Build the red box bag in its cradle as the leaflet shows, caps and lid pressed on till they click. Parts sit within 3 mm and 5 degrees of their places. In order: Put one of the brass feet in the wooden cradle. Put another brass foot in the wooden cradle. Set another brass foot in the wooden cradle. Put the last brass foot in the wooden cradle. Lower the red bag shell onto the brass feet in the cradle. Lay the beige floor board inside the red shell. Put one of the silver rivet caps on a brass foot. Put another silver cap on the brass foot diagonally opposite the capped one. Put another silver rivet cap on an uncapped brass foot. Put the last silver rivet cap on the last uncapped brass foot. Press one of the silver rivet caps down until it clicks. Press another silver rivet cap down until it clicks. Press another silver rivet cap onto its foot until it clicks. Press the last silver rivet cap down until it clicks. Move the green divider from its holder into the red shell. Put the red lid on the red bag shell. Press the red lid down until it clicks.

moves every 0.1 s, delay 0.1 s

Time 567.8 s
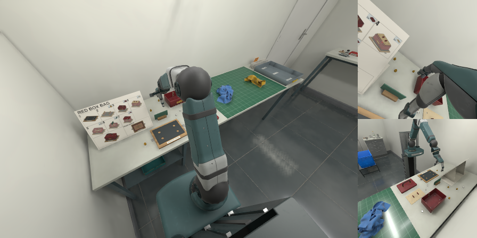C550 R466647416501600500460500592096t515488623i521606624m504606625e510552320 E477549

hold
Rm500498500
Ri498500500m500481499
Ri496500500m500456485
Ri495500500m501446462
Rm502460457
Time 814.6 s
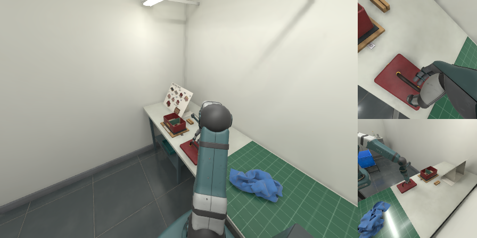C535 R531660403447580471570560538037t515521624i524573625m506573625e529558326 E467535

R499509503500496500500
R498519506500492500500
R498520505
R499516502500497500500
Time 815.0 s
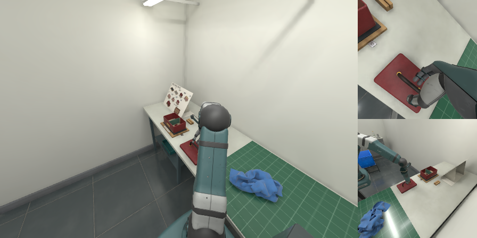C535 R530663404449580469568560541037t515521624i524573625m506573625e529560329 E467535

R500512499
R500511500
R500508500
hold
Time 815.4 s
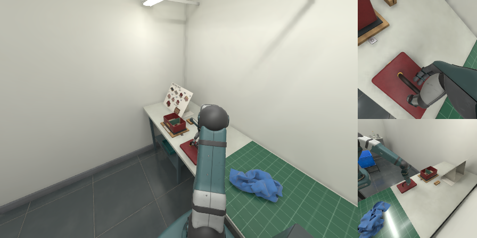C535 R530669404449580467567560543037t515521624i524573625m506573625e529563332 E467535

hold
Rt500504500i500495500m500496500
hold
Ri500495500m500495500
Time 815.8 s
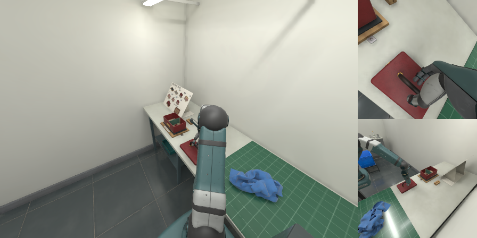C535 R530670404449580467567560543036t515522624i524572625m506573625e529563332 E467535

Rt500503500i500495500m500495500
Ri500495500m500496500
Rt500503500i500495500m500495500
Ri500495500m500495500
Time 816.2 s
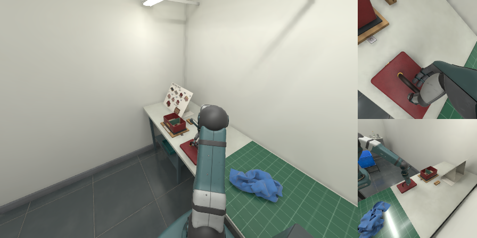C535 R530670404449580467567560543025t515526624i524565625m506566625e529563332 E467535

Rt500503500i500495500m500495500
Rt500503500i500495500m500495500
Rt500503500i500494500m500495500
Rt500503500i500494500m500495500
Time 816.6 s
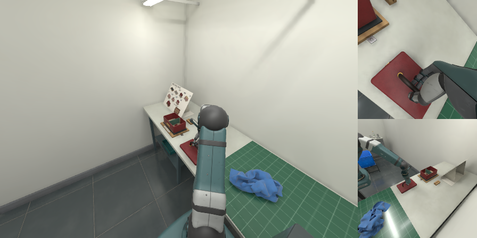C535 R530670404449580467567560543016t515529624i524559626m506560625e529563332 E467535

Rt500504500i500499499m500495500
Rt500501500m500495500
Rt500503499i499496499m500499499
Rt501510497i499492498m500496497
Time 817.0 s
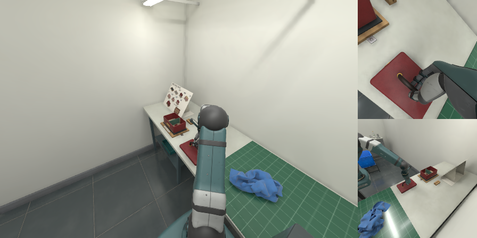C535 R530670404449580467567560543011t515531624i524557625m506556626e529563332 E467535

Rt502517494i498490497m499493495
Rt502518495i498490497m499492496
hold
hold
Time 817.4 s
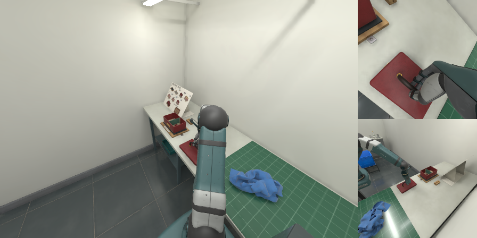C535 R530670404449580467567560543008t515532624i524554626m506555625e529563332 E467535

Rt502517494i497490496
hold
R500499500
R500495500
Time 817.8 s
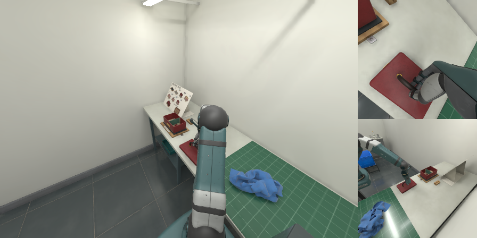C535 R530670404449580467567560543008t515532624i524554626m506555625e529563332 E467535

R500489500
R500485501
R501481504
R502473513
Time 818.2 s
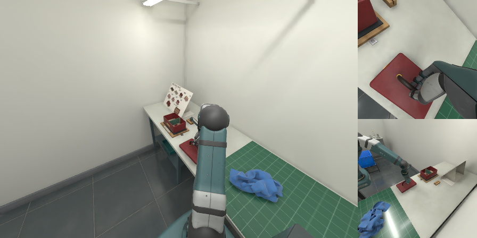C535 R530667405449580467567560543008t515532624i524554626m506555625e529562331 E467535

R503465521
R503462525
R503461526
R502461526
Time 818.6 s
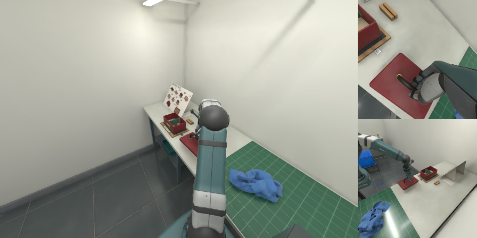C535 R531653412449580467567560543008t515532624i524554626m506555625e529562331 E467535

R502461525
R503461525
R503464523
R502478515
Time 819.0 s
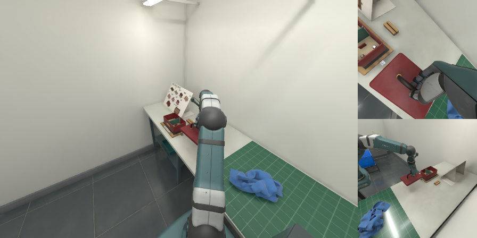C535 R532637423449580467567560543008t515532624i524554626m506555625e529567337 E467535

hold
R500499500
hold
B501500500
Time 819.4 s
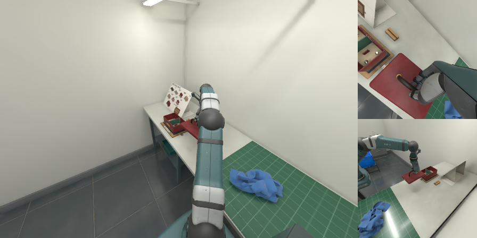C535 R532631427449580467567560543008t515532624i524554626m506555625e530571340 E467535

B507500500
B518500500
R499500501 B532500500
B544500500
